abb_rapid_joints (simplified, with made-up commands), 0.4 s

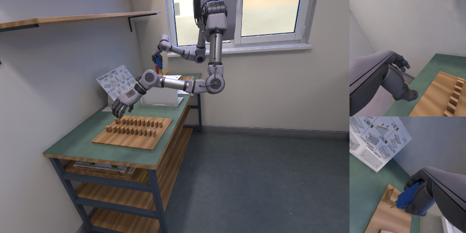R joints 1 24 121 -7 -91 20, 436 -445 1050, -8 -29 -95, 93 -37 3, 34, tips 0 19 122, 22 65 125, 5 71 126, -13 76 122, -31 63 109. L joints 0 24 105 -3 -55 60, 540 433 1015, 42 -13 -90, -71 -66 -24, 65, tips 15 -6 124, 24 -87 125, 5 -87 125, -14 -86 122, -36 -87 109. Torso joints 576. Base. Camera 216 1293 1417, 7 -88 -47, -99 -2 -11
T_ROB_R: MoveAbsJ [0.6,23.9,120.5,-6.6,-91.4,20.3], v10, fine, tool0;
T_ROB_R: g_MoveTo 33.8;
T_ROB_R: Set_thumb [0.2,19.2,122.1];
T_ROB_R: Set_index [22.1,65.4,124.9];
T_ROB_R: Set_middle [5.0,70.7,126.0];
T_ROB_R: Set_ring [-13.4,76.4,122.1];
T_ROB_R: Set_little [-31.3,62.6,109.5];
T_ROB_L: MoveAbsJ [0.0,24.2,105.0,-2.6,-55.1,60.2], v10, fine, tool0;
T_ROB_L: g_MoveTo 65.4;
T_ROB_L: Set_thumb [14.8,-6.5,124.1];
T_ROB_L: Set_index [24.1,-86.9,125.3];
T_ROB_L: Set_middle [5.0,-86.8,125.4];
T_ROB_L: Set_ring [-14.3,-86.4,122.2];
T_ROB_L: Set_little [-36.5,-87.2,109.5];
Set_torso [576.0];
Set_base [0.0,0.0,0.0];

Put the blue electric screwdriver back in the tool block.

T_ROB_R: MoveAbsJ [3.2,28.9,113.2,-13.2,-96.3,29.7], v200, fine, tool0;
T_ROB_R: g_MoveTo 18.9;
T_ROB_R: Set_thumb [10.1,58.1,109.5];
T_ROB_R: Set_index [20.3,45.2,117.1];
T_ROB_R: Set_middle [5.0,55.8,121.4];
T_ROB_R: Set_ring [-12.2,69.4,120.9];
T_ROB_R: Set_little [-31.7,62.4,109.5];
T_ROB_L: MoveAbsJ [0.0,24.1,105.0,-2.6,-55.0,60.2], v10, fine, tool0;
T_ROB_L: g_MoveTo 65.2;
T_ROB_L: Set_thumb [14.9,-6.6,124.2];
T_ROB_L: Set_index [24.1,-87.1,125.3];
T_ROB_L: Set_middle [5.0,-86.6,125.3];
T_ROB_L: Set_ring [-14.4,-86.6,122.4];
T_ROB_L: Set_little [-37.0,-87.2,108.9];
Set_base [-0.1,0.1,0.0];
